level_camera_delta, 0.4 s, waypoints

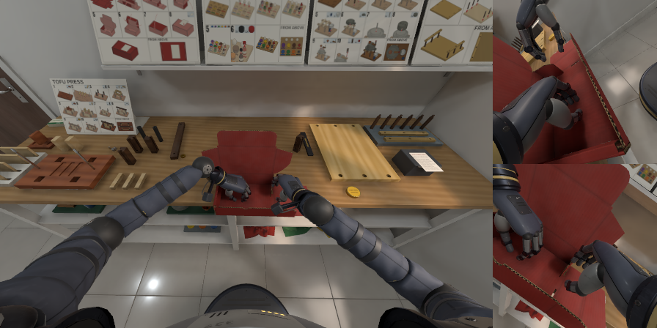R 115 550 354, -21 94 29, -14 -32 94, 41, tips 15 19 125, 21 74 125, 4 75 126, -13 75 122, -28 77 109. L -35 616 358, 2 100 0, -100 2 -5, 18, tips 16 -33 122, 21 -66 124, 4 -67 124, -12 -69 121, -27 -72 110. Base. Head 0 48. Camera 1471, 0 74 67, 100 0 0

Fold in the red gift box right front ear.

R545482424500499505501t500500500i500500501m500500500r500500500l500500500 L495514499499500502510t499508502i500498501m500499501r500499500l500500500 B500500500 E501500
